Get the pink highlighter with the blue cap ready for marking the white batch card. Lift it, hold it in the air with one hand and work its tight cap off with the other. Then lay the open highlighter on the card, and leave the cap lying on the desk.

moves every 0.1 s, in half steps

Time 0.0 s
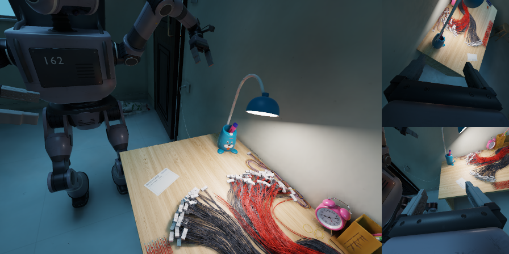C532 R408563357578536551550511414094e318584365 L524556487535572440430477432094e472496460

hold
R500504500 L500504500
R500512500e500512500 L500512500e500512500
R500526500e500526500 L500524500e500526500
R500536500e500536500 L500536500e500536500
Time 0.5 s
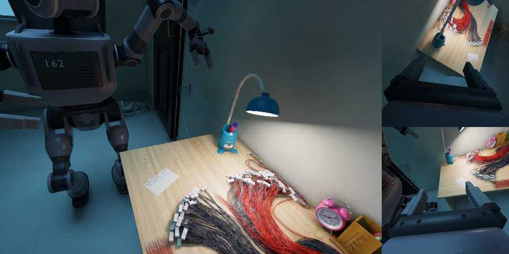C532 R408567357578537551550511414094e318587365 L524560487535572440430477432094e472499460

R500544500e498542501 L500546500e502540501
R500548500e499544502 L500550500e502542501
R500548500e499544502 L500546500e502542499
R500540500e500540500 L500538500e500540500
R500538500e500538500 L500536500e500540500
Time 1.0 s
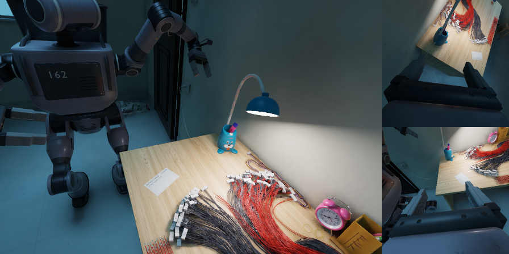C532 R408579357578537551550511414094e318599366 L524572487535572440430477432094e472510460

R500538500e500540500 L500538500e500540500
R500540500e500540500 L500542500e500540500
R500542500e500540500 L500542500e500540500
R500538500e500538500 L500538500e498540501
R500540500e500540500 L500540500e500540500
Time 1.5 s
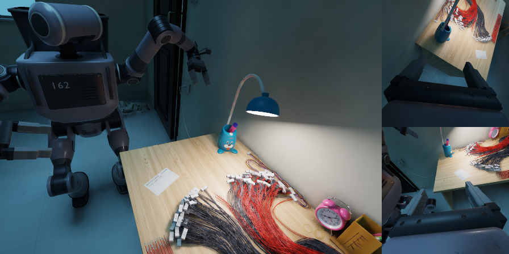C532 R408590357578536551550511414094e318610366 L524583487535572440430477432094e472521460

R500538500e500540500 L500538500e500540500
R500540500e500540500 L500540500e500540500
R500540500e500540500 L500540500e500540500
R500538500e502538499 L500536500e498538499
R500534500e502538499 L500534500e498538499
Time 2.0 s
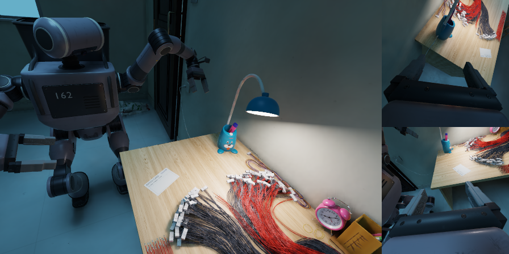C532 R408601357578537551550511414094e318621366 L524594487535572440430477432094e472532460

R500528500e503534497 L500528500e496538499
R500518500e501522498 L500518500e496526499
hold
hold
hold
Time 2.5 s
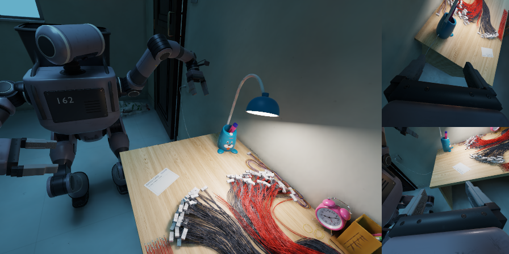C532 R408604357578536551550511414094e318625365 L524597487535572440430477432094e471537460

R500502500
hold
L502498493500496500460
L510490476504484499460
L518482455508468498460
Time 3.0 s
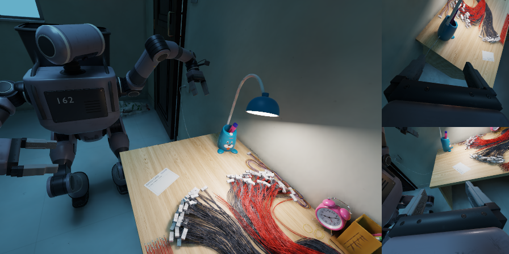C532 R408604357578537551550511414094e318625365 L526595484540573445436479426091e470538456

L528478435511454497500
L536476424513444496464
L540482419517442493500
L543490420519442492500
L545496422519442492500
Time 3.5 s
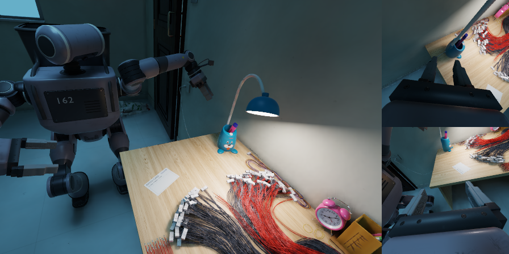C532 R408604357578537551550511414094e318625365 L536591463563576484481495402040e450556425

L548502423520442492500
L550508424522442491500
L552516424524444491500
L553522426526444490500
L552526430526448490500
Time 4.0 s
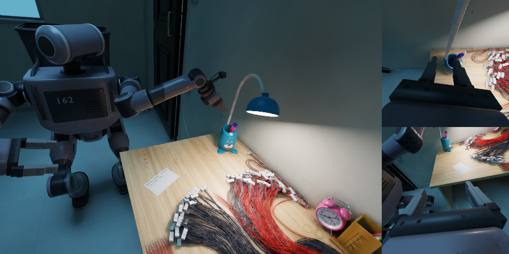C532 R408604357578537551550511414094e318625365 L550595442564568536533518407040e447585415

L547526440524456491500
L539526451521462494500
L532522459517470495500
L524518470511480497500
L514510483505490496500
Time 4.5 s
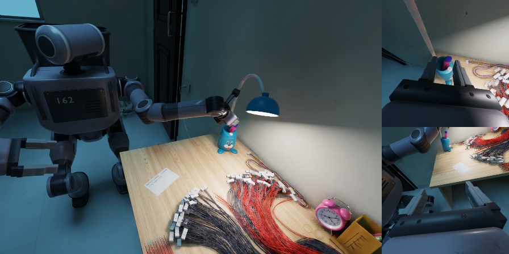C532 R408604357578537551550511414094e318625365 L558602431553556564559530425040e465594421

hold
L501500498500500500500
hold
hold
L506510507
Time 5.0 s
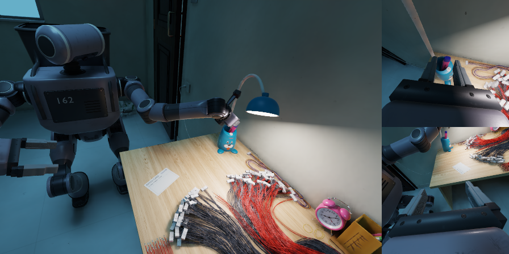C532 R408604357578536551550511414094e318625365 L559602430553556564559530425040e467593422

L514520512
L518528520502500501500
L519530521
L521530523
L521528523
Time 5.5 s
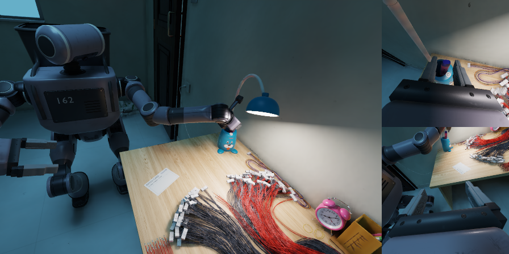C532 R408604357578537551550511414094e318625365 L564609436552555565559531426040e469597423

L518524520
L516518518501500502500
L510510512
hold
L499500498
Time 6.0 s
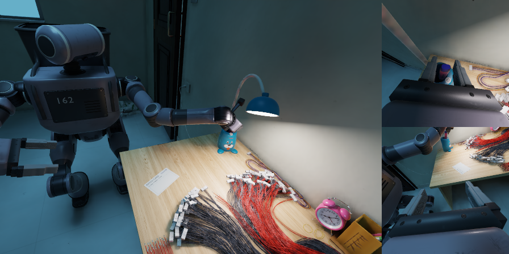C532 R408604357578537551550511414094e318625365 L567613439552556565559532426040e472599425

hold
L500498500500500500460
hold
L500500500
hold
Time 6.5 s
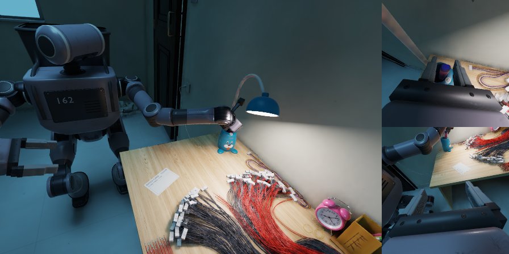C532 R408604357578537551550511414094e318625365 L567613439552556565559532426029e472599425

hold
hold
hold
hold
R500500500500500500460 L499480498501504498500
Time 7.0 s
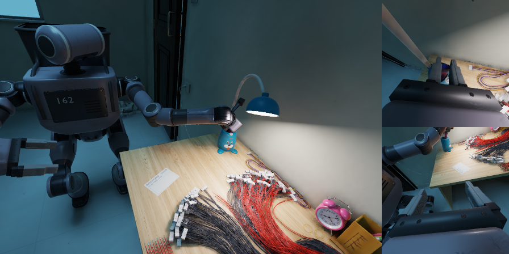C532 R408604357578537551550511414094e318625365 L567612439552555565559532426022e472599425

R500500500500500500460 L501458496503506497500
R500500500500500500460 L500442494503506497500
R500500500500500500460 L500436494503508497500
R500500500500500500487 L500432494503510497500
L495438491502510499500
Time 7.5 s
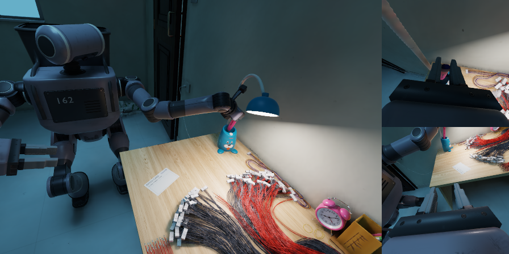C532 R408604357578537551550511414042e318625365 L567596437559552562554532422023e470593424

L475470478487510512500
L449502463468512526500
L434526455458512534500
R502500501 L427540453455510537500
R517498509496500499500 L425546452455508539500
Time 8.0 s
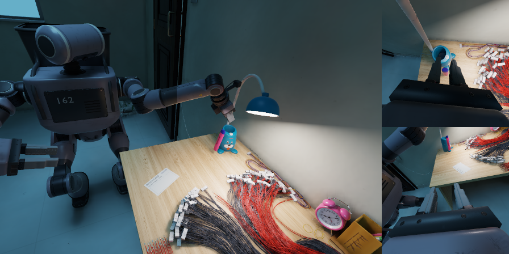C532 R408604357578537551550511414042e318625365 L551599427546582534538517409015e461582420

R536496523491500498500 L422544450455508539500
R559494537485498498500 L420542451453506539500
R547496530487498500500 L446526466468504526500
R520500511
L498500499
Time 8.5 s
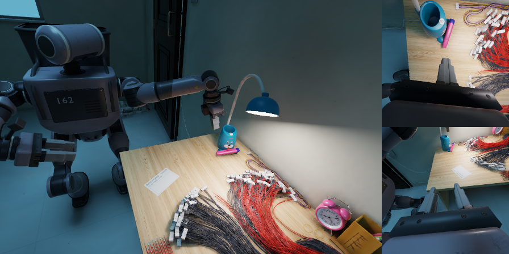C532 R418603363578540548551504414042e324624365 L538606418527596509533500405000e455575419

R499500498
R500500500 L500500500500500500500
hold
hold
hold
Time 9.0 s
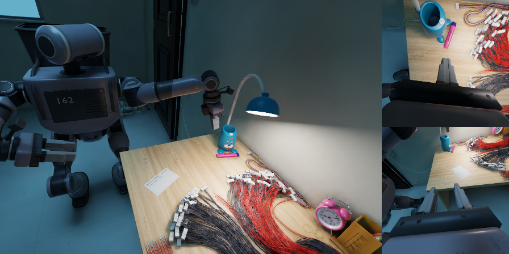C532 R418603363578540548551504414042e324624365 L538606418526596509533500405000e455575419

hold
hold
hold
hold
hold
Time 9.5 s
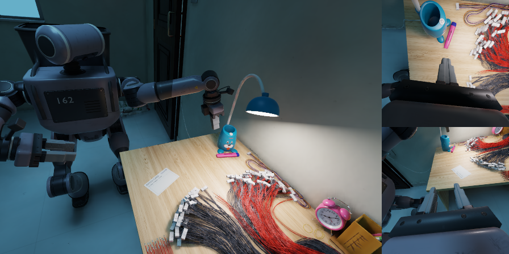C532 R418603363578540548551504414042e324624365 L538606418527596509533500405000e455575419

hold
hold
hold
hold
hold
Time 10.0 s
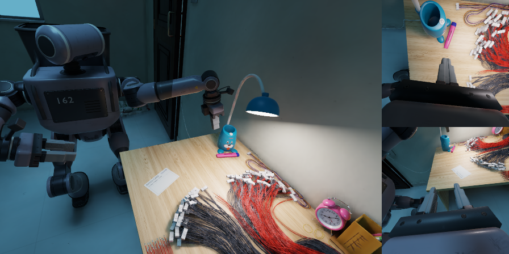C532 R418603363578540548551504414042e324624365 L538606418527596509533500405000e455575419

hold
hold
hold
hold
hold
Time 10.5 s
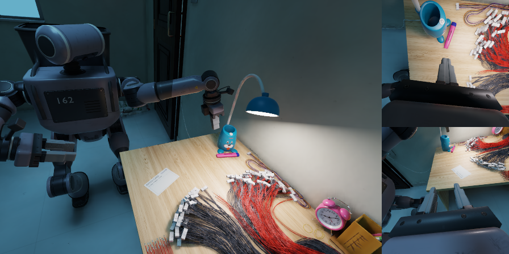C532 R418603363578540548551504414042e324624365 L538606418527596509533500405000e455575419

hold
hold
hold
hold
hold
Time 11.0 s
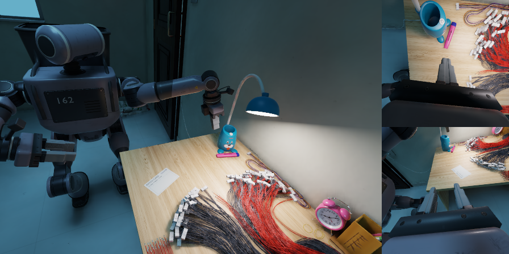C532 R418603363578540548551504414042e324624365 L538606418527596509533500405000e455575419

hold
hold
hold
L509520502502504493534
L518544503506508484500
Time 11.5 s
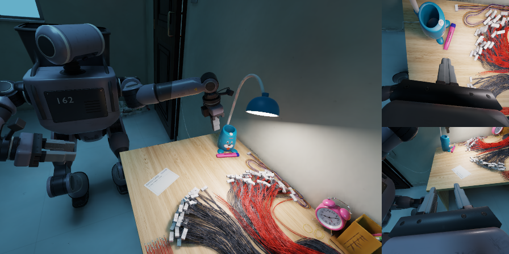C532 R418603363578540548551504414042e324624365 L539609418530595510531500405000e454577418

L526566505507510475500
L533576505507512469500
L537578506509514468500
L533572505509514468500
L525556505507510475500
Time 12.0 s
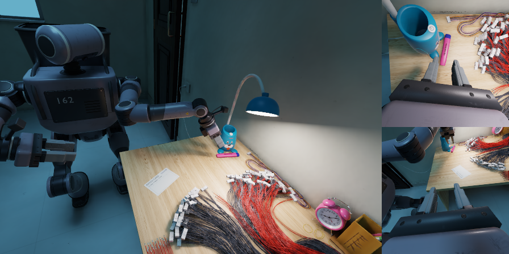C532 R418603363578540548551504414042e324624365 L547629420556582511519500402034e446594414

L516536504504506484500
L509516502502504491500
hold
hold
hold
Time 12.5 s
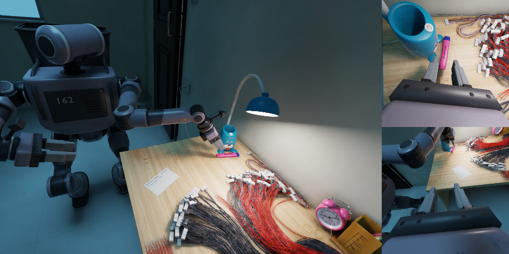C532 R418603363578540548551504414042e324624365 L549633420561579511517500401034e444599414

L500524500
L502548499
L502558499
L502550499
L502536499
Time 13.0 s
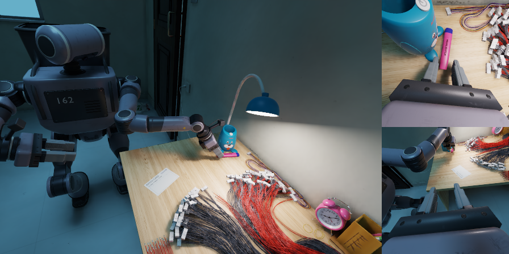C532 R418603363578540548551504414042e324624365 L549644420561579511517500401034e444604415

L502520499
L503508497500498500500
L506504492500494500500
L511500486500490500500
L514498485500486500500
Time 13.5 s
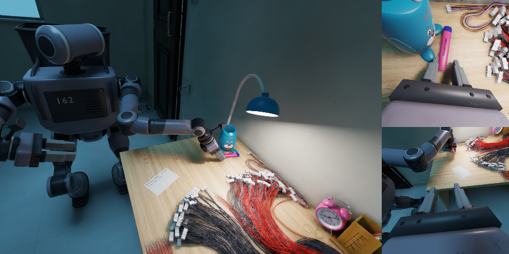C532 R418603363578540548551504414042e324624365 L551646418560579514523500403034e446606415

L519500486500484500500
L520500490500484500500
L521500502500488500500
L521500513500492500500
L519502513
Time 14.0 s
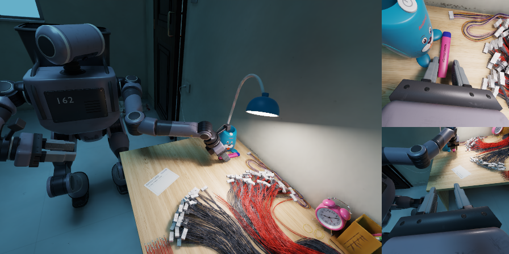C532 R418603363578540548551504414042e324624365 L557646418558579521534500406034e453607417

L515502508
L510502505
hold
hold
hold
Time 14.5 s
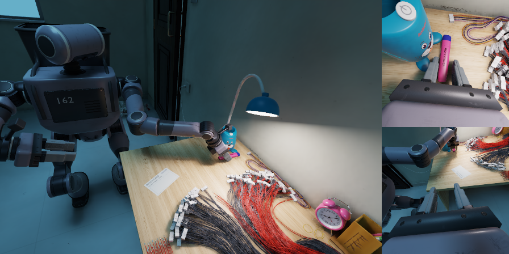C532 R418603363578540548551504414042e324624365 L558647419558579521534500406034e455607418

hold
hold
hold
hold
hold
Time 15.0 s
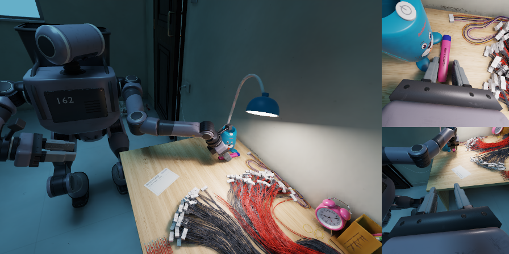C532 R418603363578540548551504414042e324624365 L558647419558579521533500406034e455607418

hold
hold
hold
hold
hold
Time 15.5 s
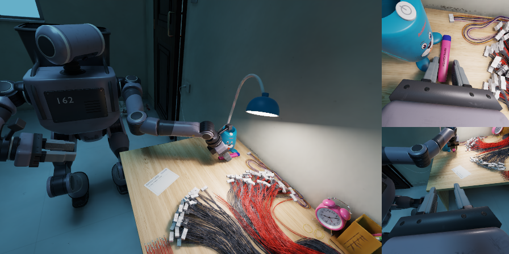C532 R418603363578540548551504414042e324624365 L558647419558579521533500406034e455607418

hold
hold
hold
hold
hold
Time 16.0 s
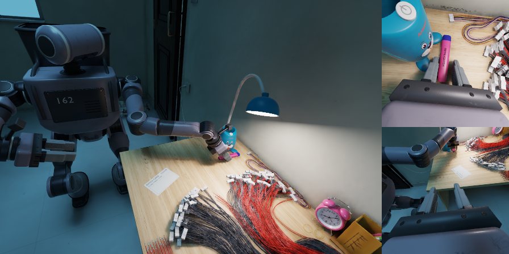C532 R418603363578540548551504414042e324624365 L558647419558579521533500406034e455607418

hold
L500500500500500500466
hold
hold
hold
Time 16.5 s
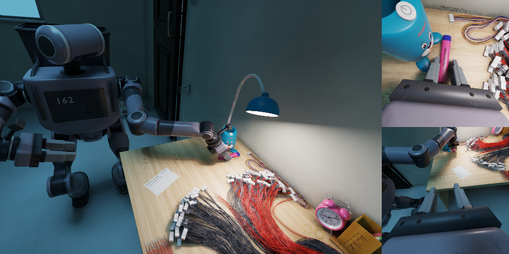C532 R418603363578540548551504414042e324624365 L558647419558579521533500406020e455607418

hold
hold
hold
hold
R500500500500500500497 L496480495
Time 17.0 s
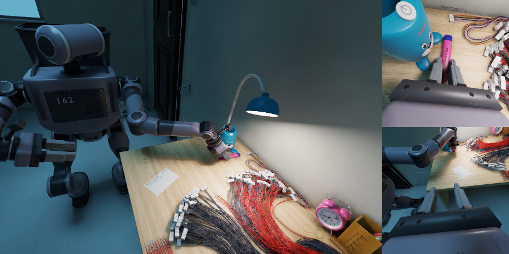C532 R418603363578540548551504414042e324624365 L558646419558579521534500406019e455607418

L495458489498502501500
L488438483496512501500
L484438482495524504500
L478452482491540505500
L475474485489554505500
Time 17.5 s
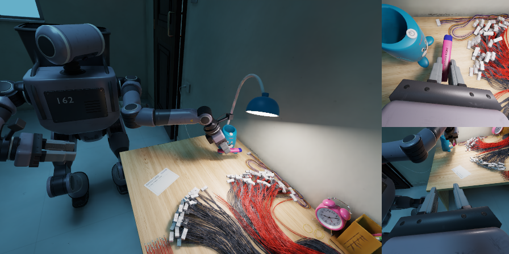C532 R418603363578540548551504414039e324624365 L554632414558581502511495401019e451597415

L473484485487560506500
L471486486487560506500
L467484487489562505500
L464484486490562503500
L464484486490562503500
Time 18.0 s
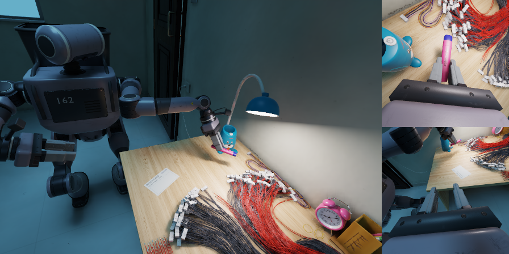C532 R418603363578540548551504414039e324624365 L545628410545581463456484412019e450586415

L462484484490562501500
L457486484488562502500e524472511
L456486484489562499500e522472512
L454486485489562497500
R502500499 L451486483489562497500
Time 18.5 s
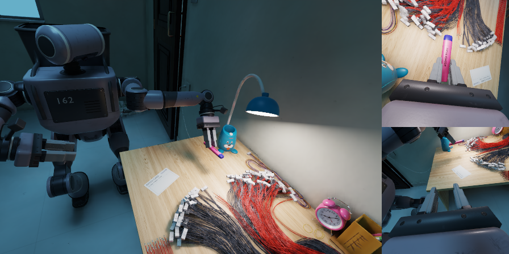C532 R418603363578540548551504414039e324624365 L533624406515575436415477453019e456580418

R513500502496500499500 L449486484490562495500
R527504506492498500500 L447488483489560493500e514472512
R543506512489498499500 L445488483489560491500e510448518
R557506516485498500500 L442488482488560489500e506442521
R571508520481496499500 L440492481488560487500e502446520
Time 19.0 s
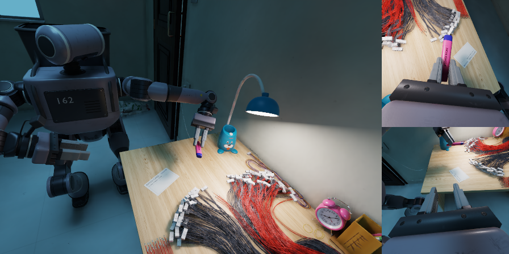C532 R429605366577545545553495415039e331622365 L518620401482568429402483509019e459570422

R582510521477496499500 L437492479487558485500e498448520
R584512523475498499500 L434492476486558481500e491448519
R582512523475500501500 L434496474485556477500e484454517
R583514525475500501500 L431498471484554475500e475468508
R581512526473498502500 L428498469484552474500e468472503
